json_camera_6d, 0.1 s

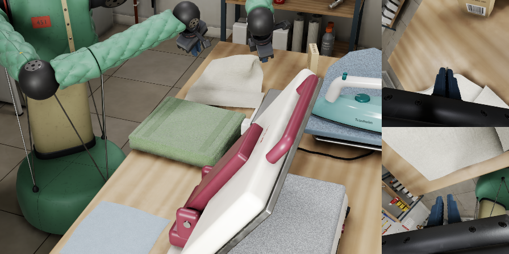R 19 -268 1935, 16 42 89, -60 76 -25, 10. L 249 -236 1876, 17 42 89, 18 88 -45, 3. Camera 957, -2 -83 -56
{"right": {"position": [0.019, -0.268, 1.935], "rotation": [0.782, 0.499, -0.373, -0.603, 0.758, -0.249], "gripper": 0.010}, "left": {"position": [0.249, -0.236, 1.876], "rotation": [0.969, -0.233, -0.076, 0.176, 0.877, -0.448], "gripper": 0.003}}

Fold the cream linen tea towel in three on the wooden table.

{"right": {"position": [0.018, -0.269, 1.935], "rotation": [0.850, 0.405, -0.336, -0.503, 0.814, -0.291], "gripper": 0.007}, "left": {"position": [0.250, -0.237, 1.875], "rotation": [0.985, -0.119, -0.128, 0.052, 0.900, -0.433], "gripper": 0.005}}
